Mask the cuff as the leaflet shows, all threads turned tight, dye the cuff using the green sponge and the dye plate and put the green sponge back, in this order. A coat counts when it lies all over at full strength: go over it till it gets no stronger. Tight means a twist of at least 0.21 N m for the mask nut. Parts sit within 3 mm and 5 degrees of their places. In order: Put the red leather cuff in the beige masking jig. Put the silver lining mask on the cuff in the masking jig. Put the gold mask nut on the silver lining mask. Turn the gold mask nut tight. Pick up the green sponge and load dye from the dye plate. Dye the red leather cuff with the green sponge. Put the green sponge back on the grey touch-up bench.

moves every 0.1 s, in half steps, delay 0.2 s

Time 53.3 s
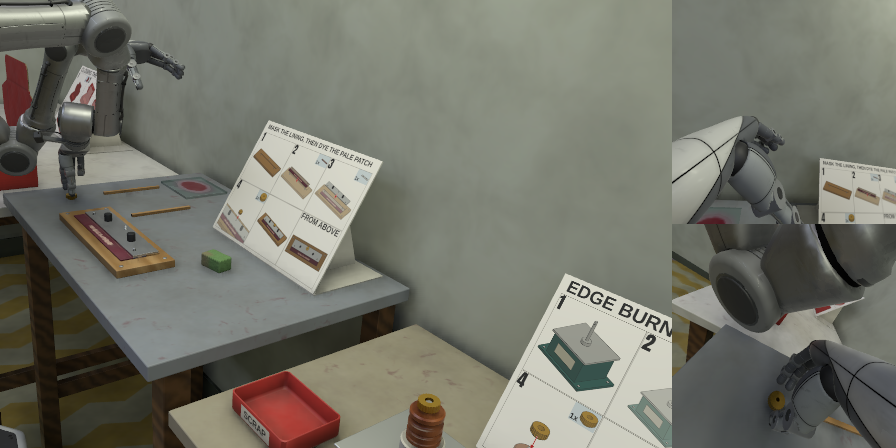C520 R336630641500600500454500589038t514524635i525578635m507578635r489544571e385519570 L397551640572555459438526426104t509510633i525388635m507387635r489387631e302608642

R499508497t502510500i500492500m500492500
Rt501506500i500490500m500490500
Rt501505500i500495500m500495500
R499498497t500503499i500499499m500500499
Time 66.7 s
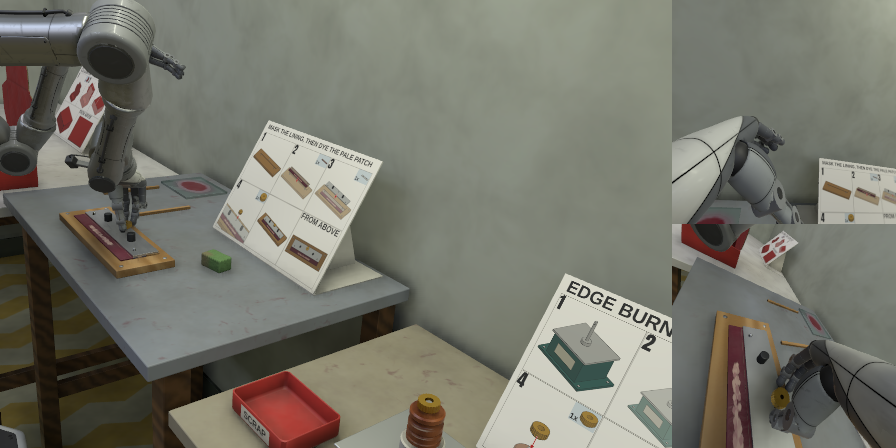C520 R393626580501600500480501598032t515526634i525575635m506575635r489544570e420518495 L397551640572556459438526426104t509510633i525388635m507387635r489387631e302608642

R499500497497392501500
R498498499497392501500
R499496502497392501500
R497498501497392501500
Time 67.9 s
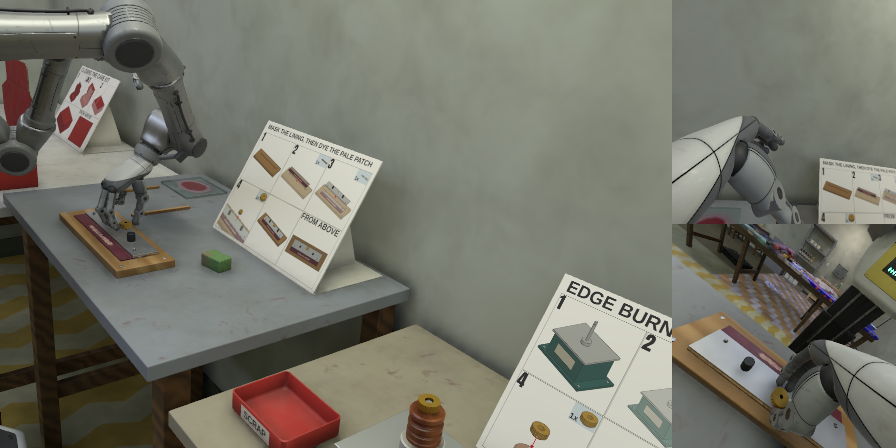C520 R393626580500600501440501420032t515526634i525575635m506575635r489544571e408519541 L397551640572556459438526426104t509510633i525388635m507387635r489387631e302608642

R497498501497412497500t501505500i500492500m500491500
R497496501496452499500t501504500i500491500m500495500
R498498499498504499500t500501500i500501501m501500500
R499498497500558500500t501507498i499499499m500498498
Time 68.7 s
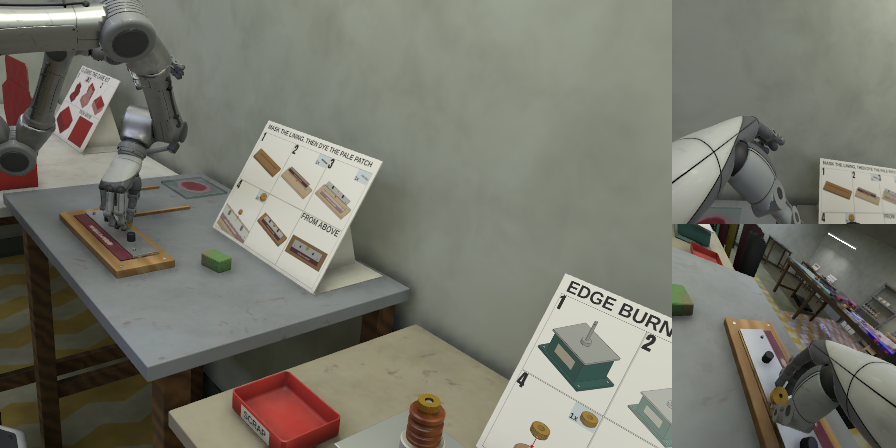C520 R393626580501600500461500408020t516533634i526570635m507569635r489544569e408519543 L397551640572555459438526426104t509510633i525388635m507387635r489387631e302608642

R500498496502610501500t501515495r500500497e538514416
R498500495502608501500t501516495r500500497
R497500497502608501500t501516495r500501497
R497500497502610501500t502516495r500501497
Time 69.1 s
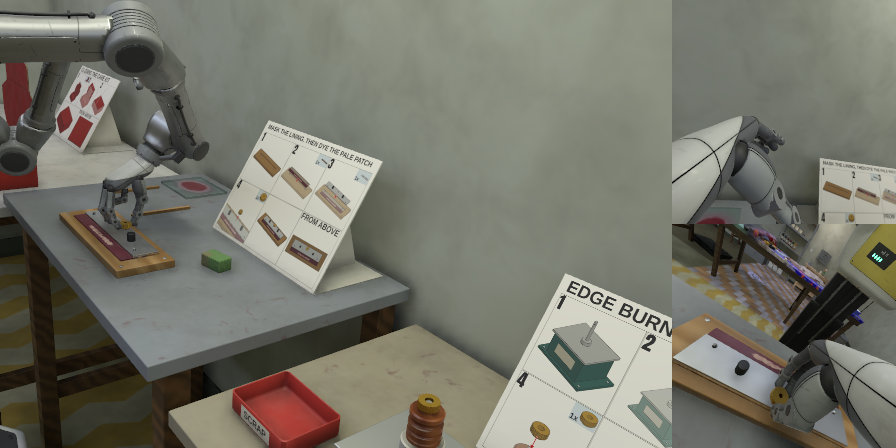C520 R393626580501600499408501462019t516533634i526569635m507568635r489544565e415521527 L397551640572555459438526426104t509510633i525388635m507387635r489387631e301608642

R497498497504608501500t502517495m499495498r500501497
R497498497504608501500t502517495r500501498
R497498497504608501500t502517495r500501498
R496500499502608501500t502517495r500501499
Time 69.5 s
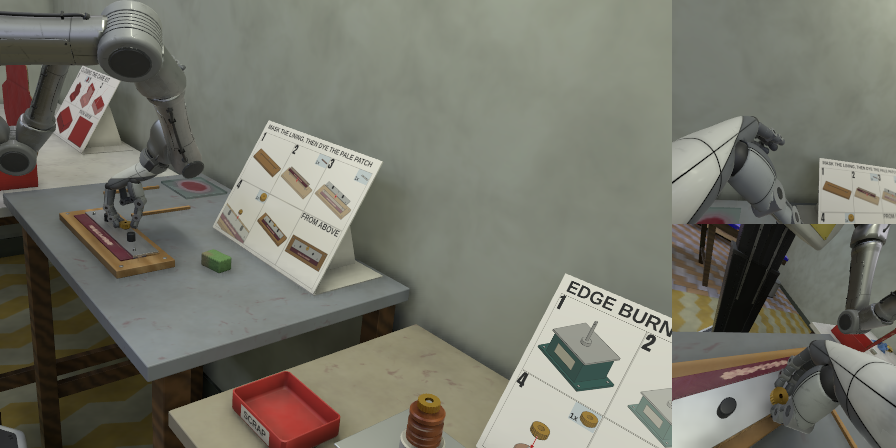C520 R393627580501600499407501537019t516532634i526569635m506567635r489545562e420521507 L397551640572555459438526426104t509510633i525388635m507387635r489387631e301608642

R496500499502608501500t502517495
R496498499502608501500t502517495
R496498500503608499500t502517495
R496498500503608499500t502516495
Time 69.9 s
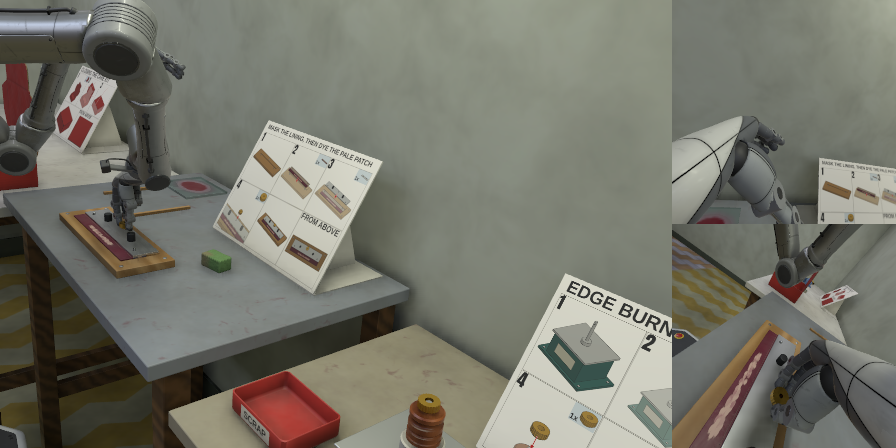C520 R393627580500600499459501591019t516532634i526569635m506567635r489546560e420517496 L397551640572556459438526426104t509510633i525388635m507387635r489387631e301608642

R496498500501608498500t502517495e504538506
R496500500501608498500t502517495
R496500500499608497500t502517495i499495498m500496499e502550553
R497498501499608497500t502517495
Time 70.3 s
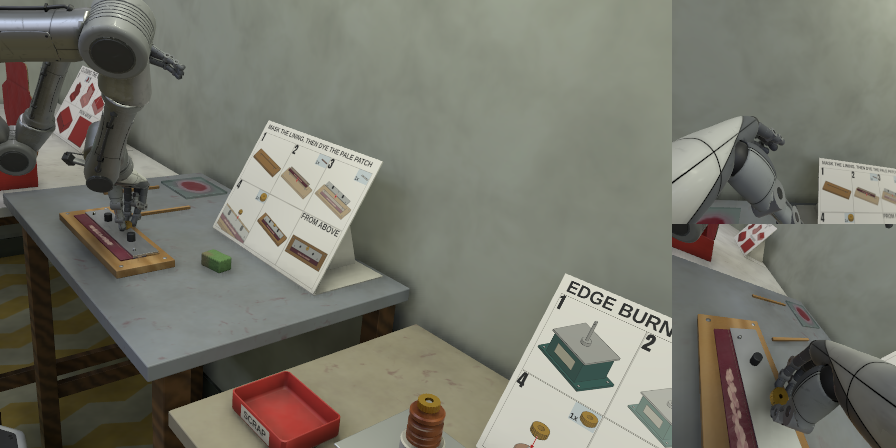C520 R393626580498600500534501594019t515532634i526568635m506567635r489546560e420523497 L397551640572556459438526426104t509510633i525388635m507387635r489387631e302608642

R497498501500608496500t502517495e493544588
R497498501500608496500t502517496
R497498501497608497500t502517495e483542590
R499498502497610497500t502517495
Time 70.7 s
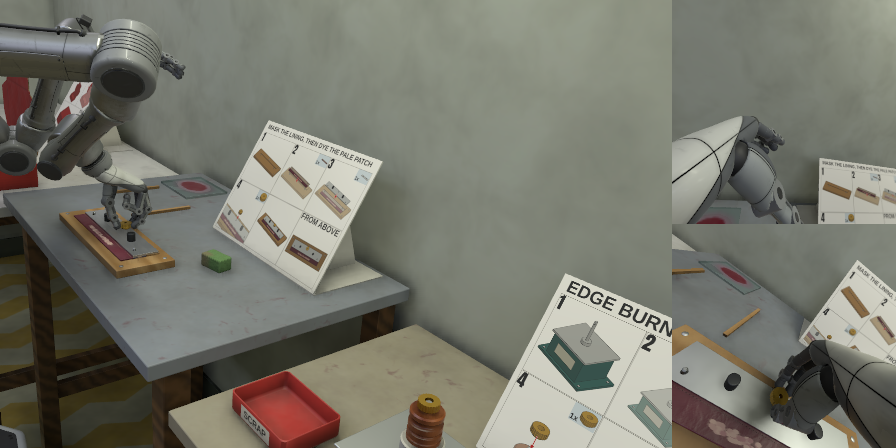C520 R393627580498600501590501544019t515532634i526569635m506567635r489546560e419532511 L397551640572556459438526426104t509510633i525388635m507387635r489387631e301608642

R499498502497588497500t502517495
R498498499499548497500t502517495
R498498499499516497500t502517495
R500498500t502517495
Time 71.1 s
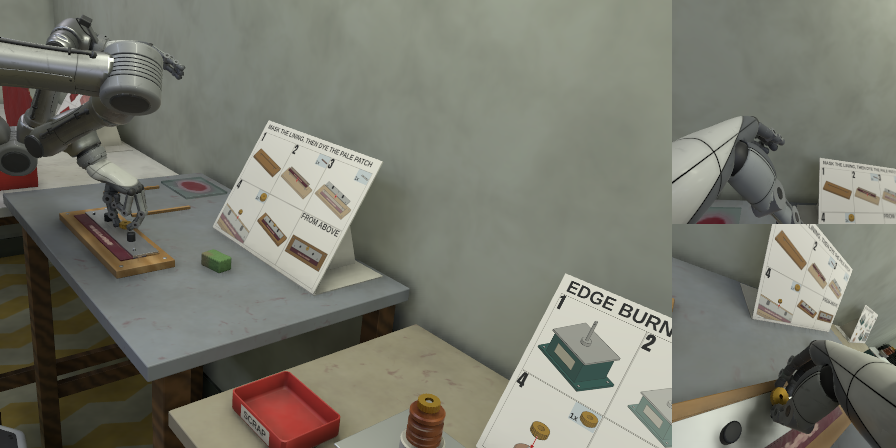C520 R393627580499600500598501479019t515532634i526568634m506567635r489546560e417539522 L397551640572555459438526426104t509510633i525388635m507387635r489387631e302608643

Rt502517495
R500498500500498500500t501510498i499496499m500498499
R500498500500494500500t500501500i500499500m500499500
R502498501501474498500t500499500i500501500m500501500e504484489
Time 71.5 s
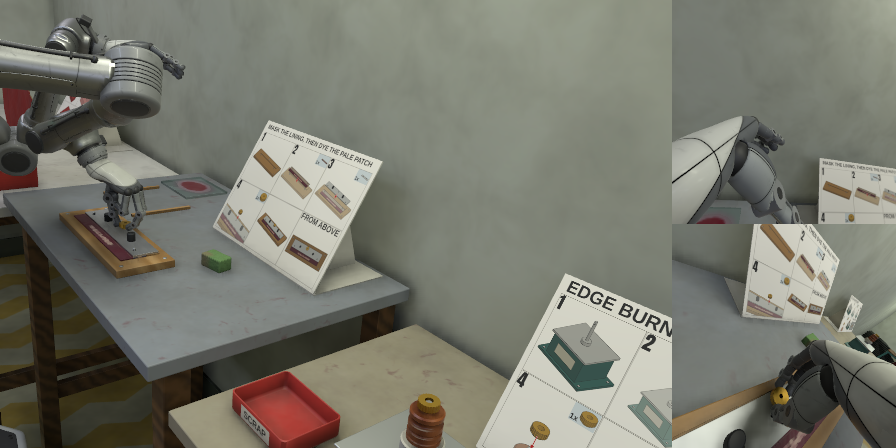C520 R393627580500600500597500476019t516532634i526569635m506567635r489546560e416539523 L397551640572555459438526426104t509510633i525388635m507387635r489387631e302608643

R502498501501436498500
R500498500500406500500t500500499i500502500m500501500e515460448
R499500497500396500500i500502500m500501500
R499498497502394501500t500497500i500505500m500504500e515454420
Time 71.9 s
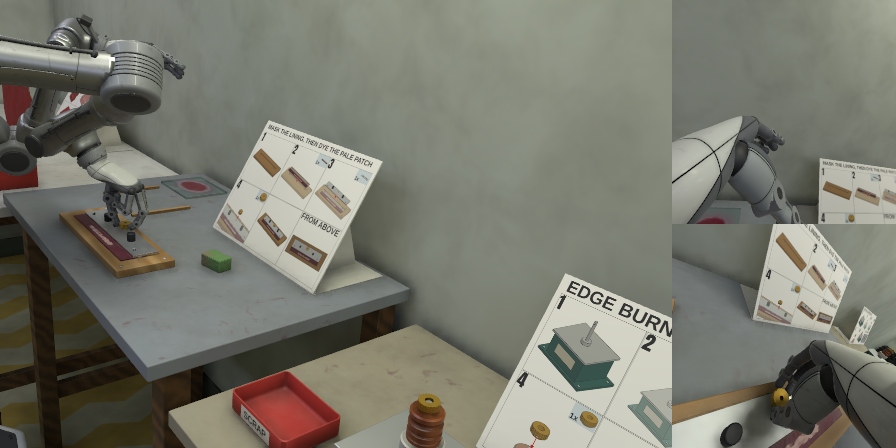C520 R393627580500600500600500506024t515529635i526570635m506569635r489546560e418534517 L397551640572555459438526426104t509510633i525388635m507387635r489387631e301608642

R500498496501392503500i500503500
R499498497501390503500t500497500i500501500e507454414
R499498497501392503500t500499500m500503500r500499504
R496496499501392503500i500500501r500498506e499462444
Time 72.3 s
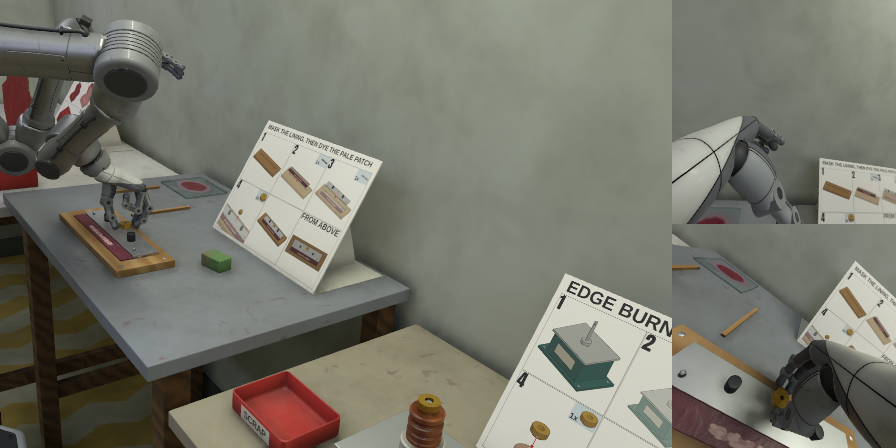C520 R393627580500600499569500573030t515526634i526574635m506572635r489546560e420525502 L397551640572556459438526426104t509510633i525388635m507387635r489387631e302608642

R496496499501392503500i500501501m501502500r500497507
R499496497501392503500r500499506
R499498497501392503500i500501500r500500505
R500498500501392503500
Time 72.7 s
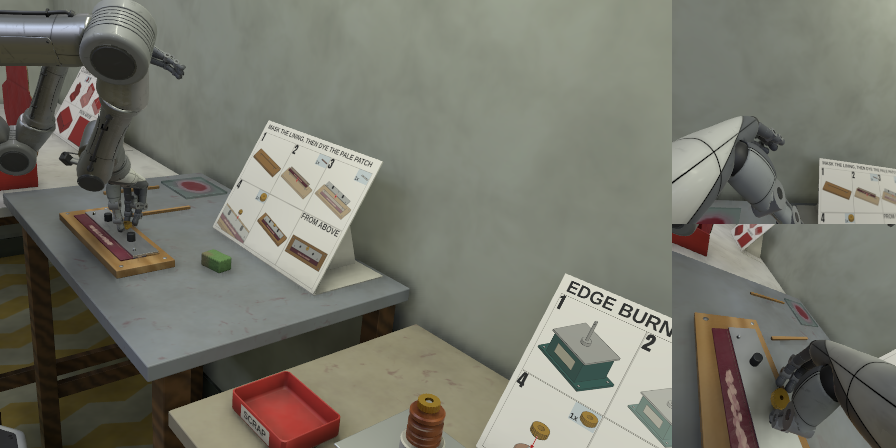C520 R393627580501600499499501600032t514526634i526574636m507575635r489543567e420518495 L397551640572556459438526426104t509510633i525388635m507387635r489387631e301608642

R498498499499392504500e499506549
R498498499497392503500
R498498499497394501500
R497496501499392502500
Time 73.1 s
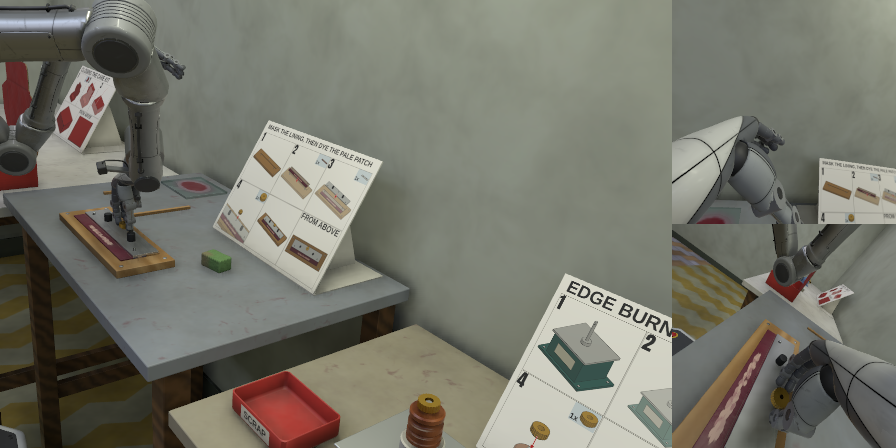C520 R393627580501600500430500571033t514526634i526575635m507575635r489544571e420518503 L397551640572556459438526426104t509510633i525388635m507387635r489387631e302608642

R496496500497392501500
R497498501498392499500
R497498503498394499500
R496498500498392499500e471520594
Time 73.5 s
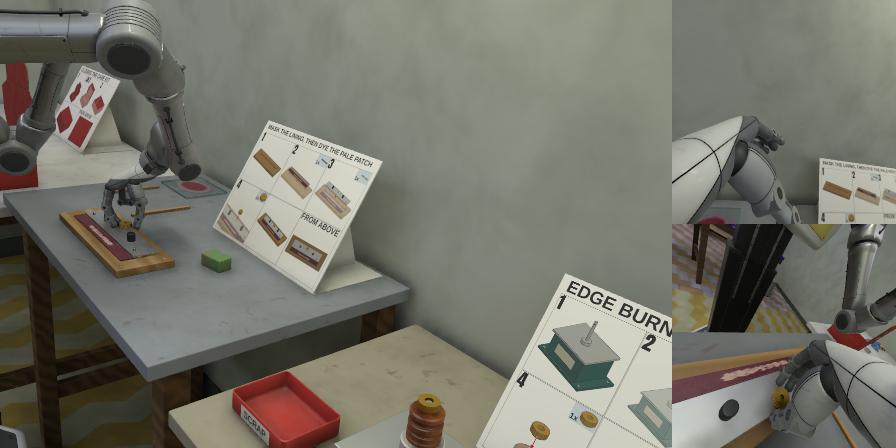C520 R393627579500600501400500503033t514526634i526575635m507575635r489544571e417520520 L397551640572556459438526426104t509510633i525388635m507387635r489387631e302608642

R496498500496392499500
R498498499497392497500
R497496501499392497500
R496496500498392499500t501504500i500496500m500497500
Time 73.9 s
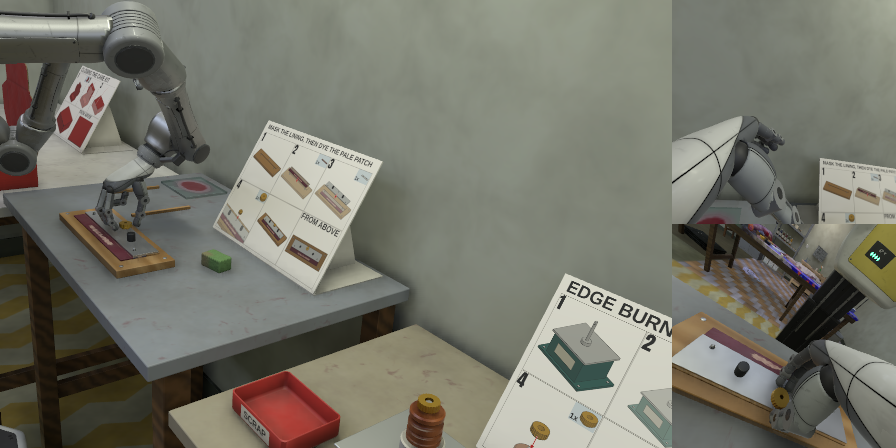C520 R393627579500600501420500440033t514526634i526575635m507575635r489544571e413522533 L397551640572556459438526426104t509510633i525388635m507387635r489387631e302608642

R497498501498392499500t501507500i500493500m500493500
R498498499497412497500t502510500i500495500m500490500
R498498499499452497500t501504500i500494500m500495500e476484533
R498498499499502497500t500502499i499497499m500499499
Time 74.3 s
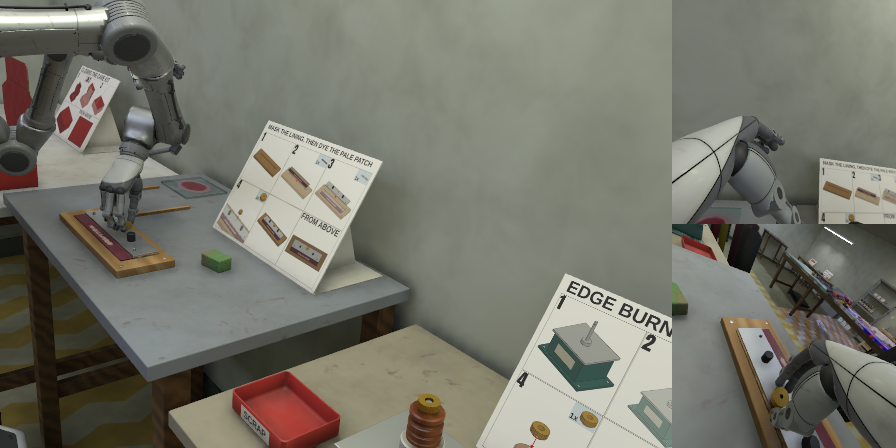C520 R393627580499600501483501401026t515529634i526571636m507572635r489544571e405518546 L397551640572555459438526426104t509510633i525388635m507387635r489387631e302608642

R499500497500556500500t500507497i499494498m500496497r500500498
R499500497500594500500t501514496i498492498m499493497r500500497
R499500497500608500500t501513497i499492498r500500497
R499498497502608501500t501514496r500500497
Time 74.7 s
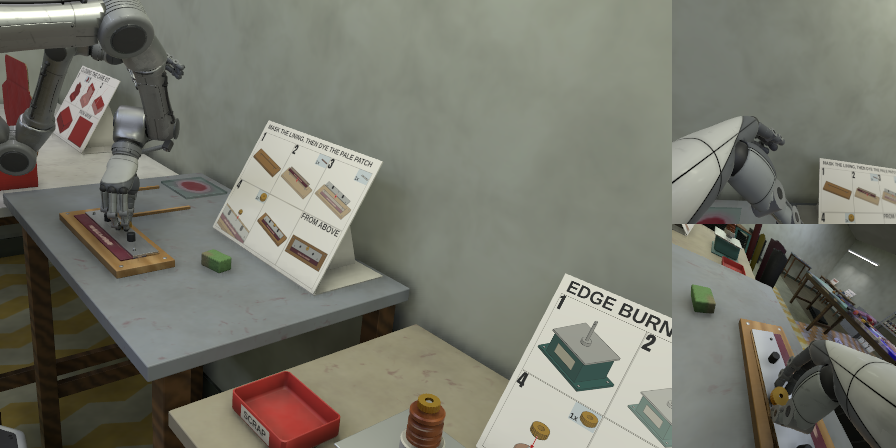C520 R393627580500600500478500402021t515532634i526569635m507569635r489544570e406519545 L397551640572555459438526426104t509510633i525388635m507387635r489387631e302608642

R499498497502608501500t501514496r500500497e539524425
R499498497502608501500t501514496r500500497
R497498497502608501500t501514496r500500497
R497498497504608501500t501514496r500501497
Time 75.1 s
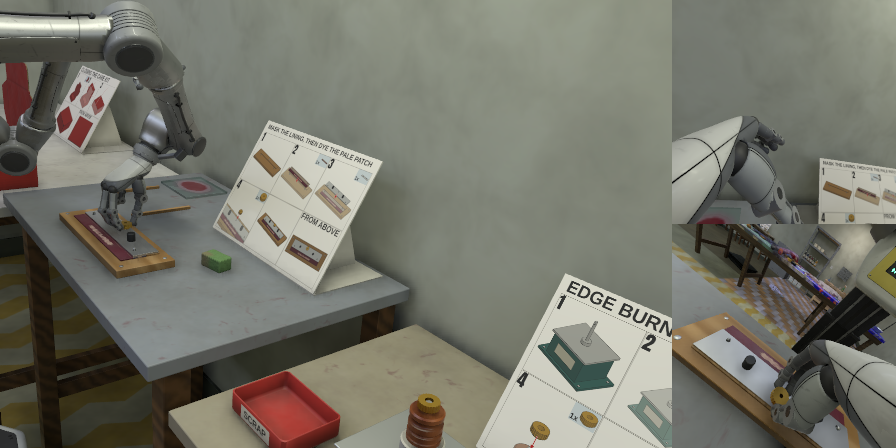C520 R393627580501600499422500437019t516532634i526569636m506568635r489544566e412522535 L397551640572555459438526426104t509510633i525388635m507387635r489387631e302608642

R497498497504608501500t501514496r500501497e525500400
R497498497504608501500t501515496
R496498499502608501500t501514496i498493498r500501498
R496498499502608501500t501515496
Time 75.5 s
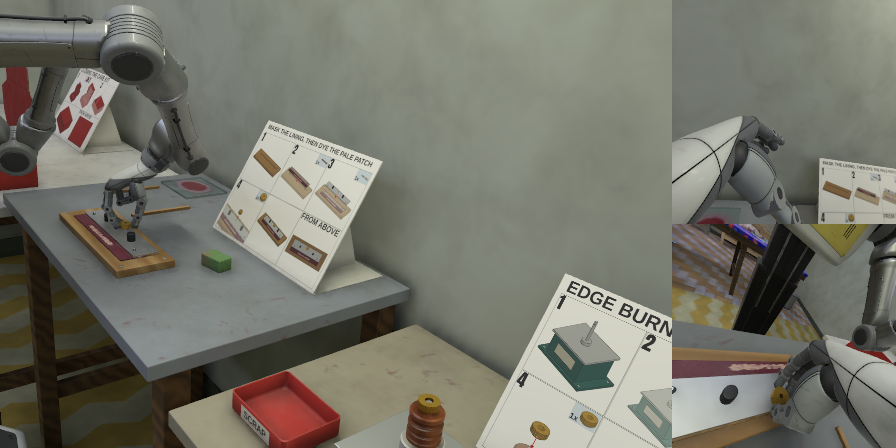C520 R393627580501600499402501519019t516532634i526568636m506567635r489545562e419522511 L397551640572556459438526426104t509510633i525388635m507387635r489387631e302608642

R496498499502608501500t500515496r500501499
R496498499503608499500t500515496
R496498500503608499500t500515496
R497498501503608499500t500515495
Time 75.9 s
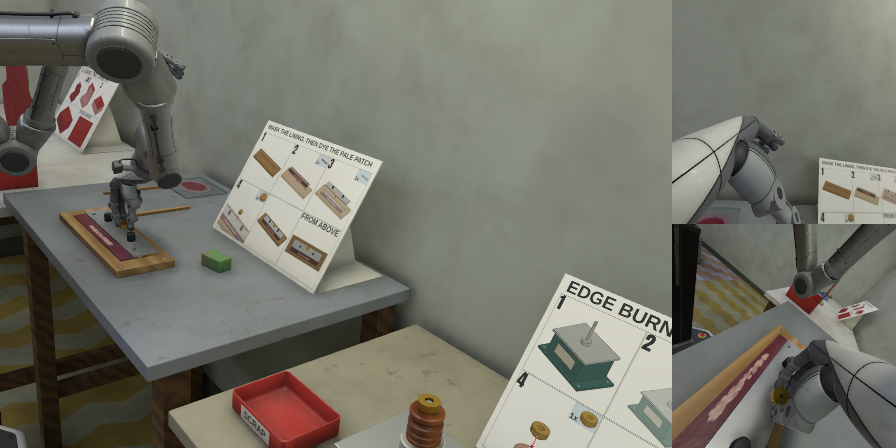C520 R393627580500600498443501582019t516532634i526568636m506567635r489546561e420518497 L397551640572556459438526426104t509510633i525388635m507387635r489387631e302608642

R497498501503608499500t500515495
R497498501503608497500t500515495m501496498e503540508
R497498501501608496500t500516496e507566509
R496500499499606497500t500517495m500498499
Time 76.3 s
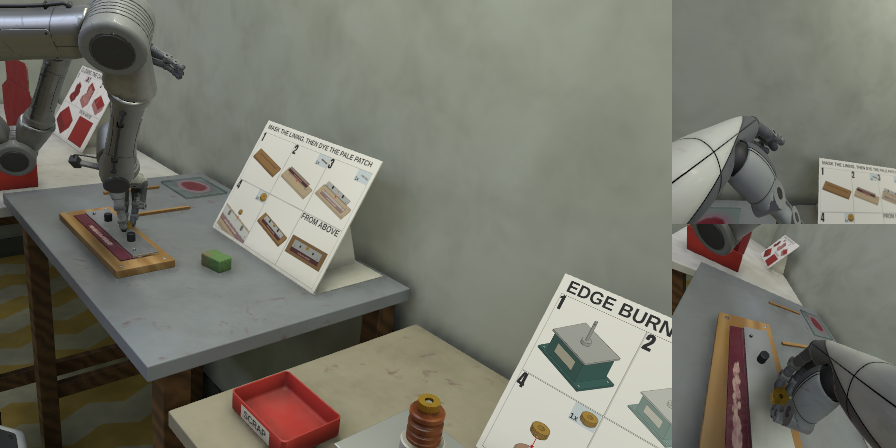C520 R393627580498600500516500599019t515531634i526568635m506567635r489546561e420519497 L397551640572556459438526426104t509510633i525388635m507387635r489387631e302608642

R496498499499606497500t500516496
R497498501499608497500t500516496e493552586
R497498501497608497500t500516496m500497499
R497498501498608495500t500516496e484546588
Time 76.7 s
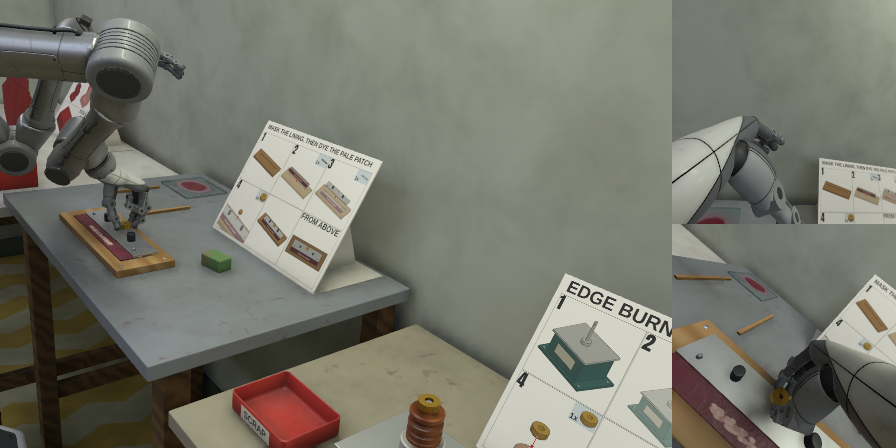C520 R393627580498600501580501560020t515531634i526568635m507567635r489546561e420532506 L397551640572556459438526426104t509510633i525388635m507387635r489387631e302608642

R498498499498608495500t500516495e480546581
R498498499497588497500t500516495e481524568
R498498499497548497500t500516495
Rt500516496
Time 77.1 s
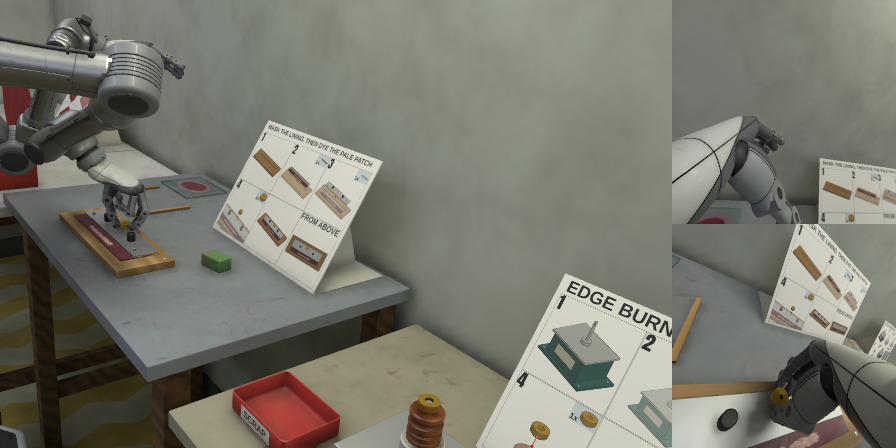C520 R393627580499600501599501488019t515531634i526568635m507567635r489546561e417540521 L397551640572556459438526426104t509510633i525388635m507387635r489387631e302608642

Rt500516496
Rt500515496
R500498500500498500500t500509498i499496499m500498499
R500498500500494500500t500501500i500499500m500499500
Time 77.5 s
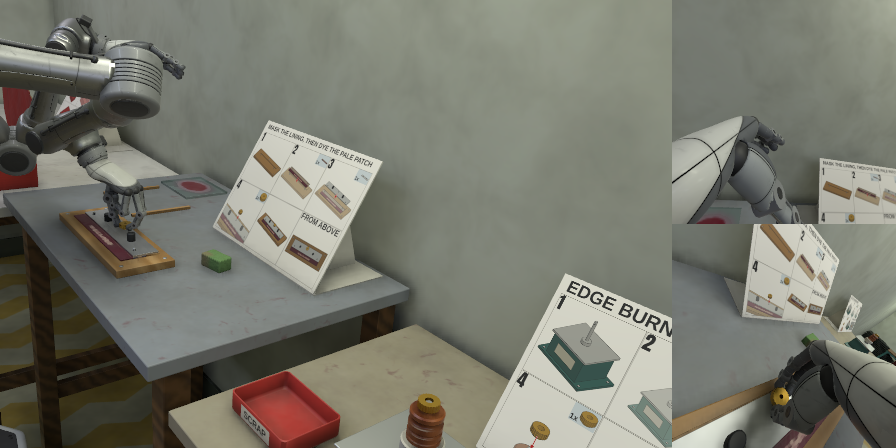C520 R393627580500600500597500476019t515531634i526568635m507567635r489546561e416540523 L397551640572555459438526426104t509510633i525388635m507387635r489387631e302608642

R500496500500474500500t500499500i500501500m500501500
R500498500500436500500e510472470
R500498500500406500500t500500499i500501500m500501500
R499498497502394501500i500502500m500501500e518456428
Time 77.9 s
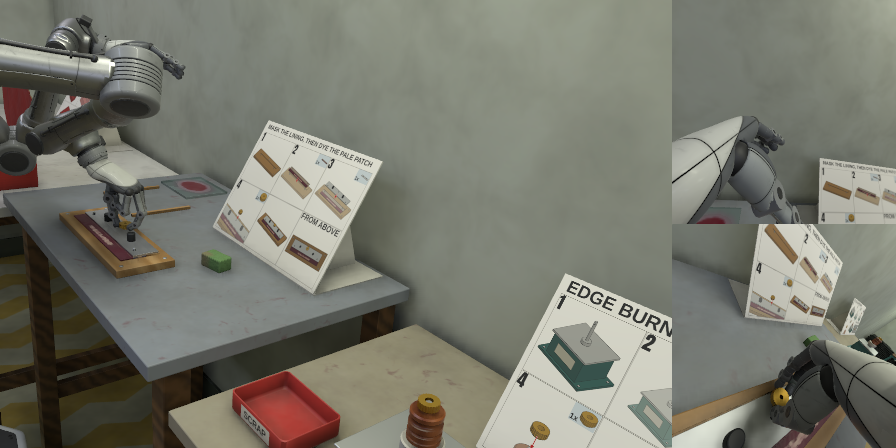C520 R393627580500600500599500488023t515529634i526569636m507568635r489546561e417537520 L397551640572555459438526426104t509510633i525388635m507387635r489387631e302608642

R497498497502392501500t500497500i500505500m500504500
R497498497502392501500t499496500i500506500m500506500r500498505e511456414
R499498497501392503500i500504500r500499506
R498496499501392503500t500499500r500499506e501456427
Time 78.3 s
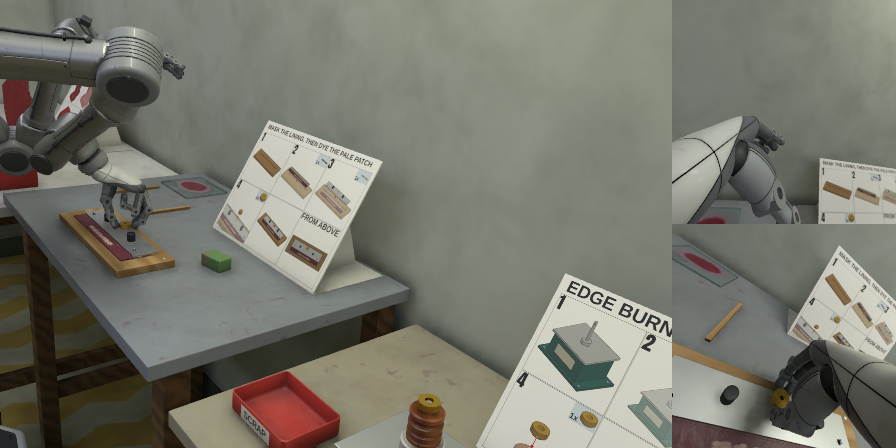C520 R393627580500600499581500558028t515527634i526572635m507571635r489546561e420528506 L397551640572555459438526426104t509510633i525388635m507387635r489387631e302608642

R498496499501392503500t500501500r500499506
R498496499501392503500
R499498497501392503500
R498498499501392503500r500500501
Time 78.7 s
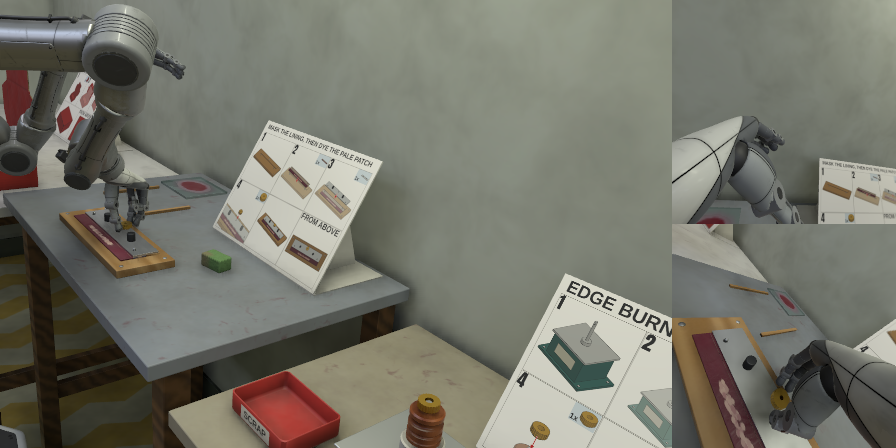C520 R393627580501600499518501598033t514525634i526575635m507575635r489544569e420520495 L397551640572556459438526426104t509510633i525388635m507387635r489387631e302608642

R498498499501392503500r500500501
R498496499499392502500e499504549
R498496499499392502500
R498498499497392501500
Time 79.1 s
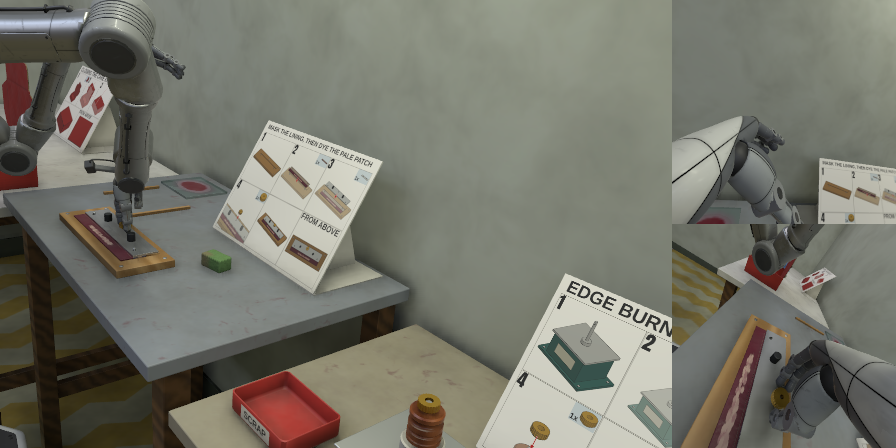C520 R393627580501600501445500583032t515526634i526575635m507575635r489543571e420518499 L397551640572556459438526426104t509510633i525388635m507387635r489387631e302608642

R497498501497392501500
R497498501497392501500
R496498500496394500500
R495496502496392499500
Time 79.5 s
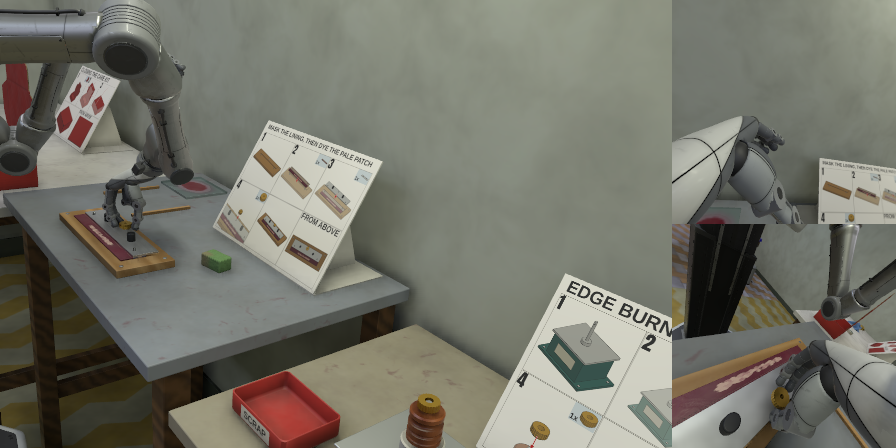C520 R393627580501600501405500531032t515526634i526575635m507575635r489543571e419520511 L397551640572556459438526426104t509510633i525388635m507387635r489387631e302608642

R495496502498392499500e471518594
R497498501498392499500
R498500499498392499500
R497498501499392497500
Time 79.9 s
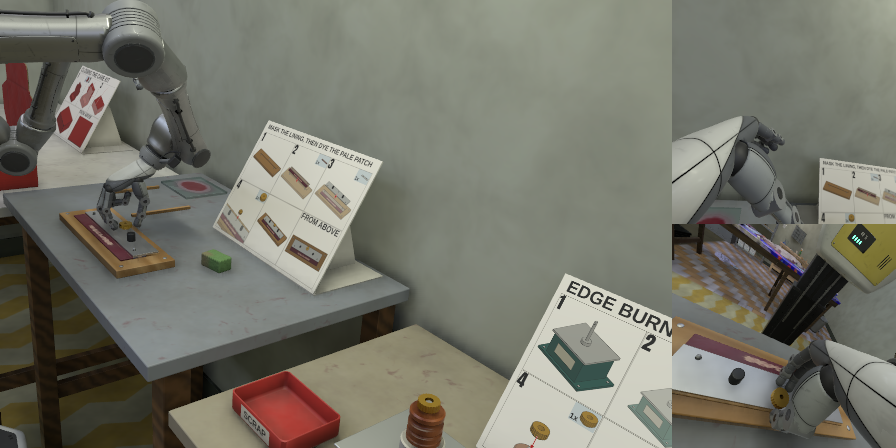C520 R393627580500600501410500456032t515526634i526575635m507575635r489543571e414522529 L397551640572556459438526426104t509510633i525388635m507387635r489387631e302608642

R496498500497392497500t500503500i500497500m500497500e457478575
R496498500497392497500t501506500i500493500m500494500
R497496501499412497500t501509500i500495500m500491500
R498496499498452499500t501504500i500494500m500496500
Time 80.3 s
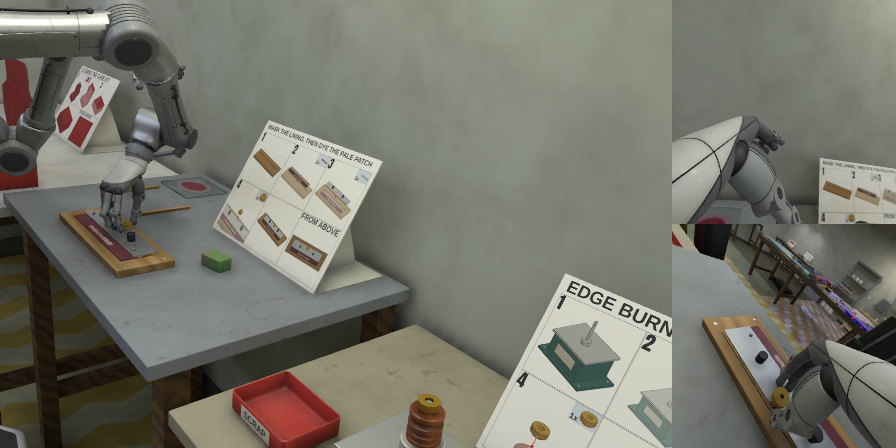C520 R393627580499600501465501406031t515526634i526574636m507574635r489543571e407519544 L397551640572556459438526426104t509510633i525388635m507387635r489387631e301608642

R499498497498502499500t500499500i500498500m500499500
R499500497500556500500t500504498i499495498m500497498r500500499e513518484
R498500499501592498500t501511497i498493498m500495498r500500497
R501500498500608500500t501512497
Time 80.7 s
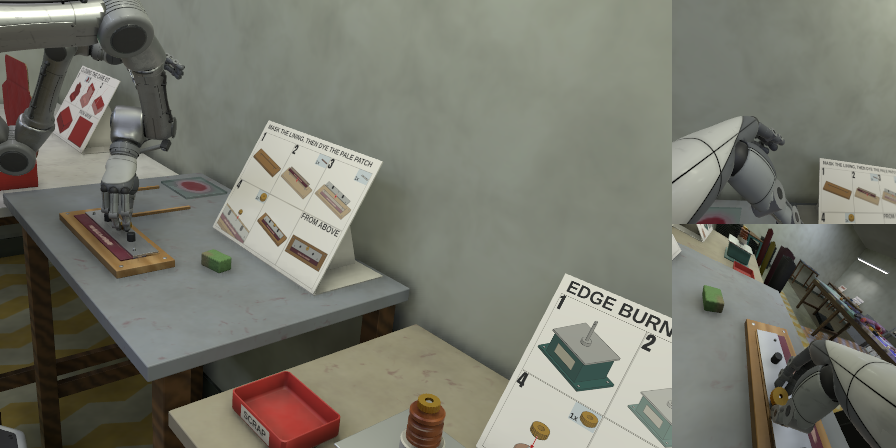C520 R393627580500600500495500400023t515530634i526570636m507569636r489543571e404517548 L397551640572555459438526426104t509510633i525388635m507387635r489387631e301608642

R499498497502610501500t501512497m500495498r500500497
R499498497502608501500t501513497i499492498r500500497
R497498497502608501500t501514496i499492497m500494497r500500497
R496498499502608501500t501515496i499491498m500493498r500500497
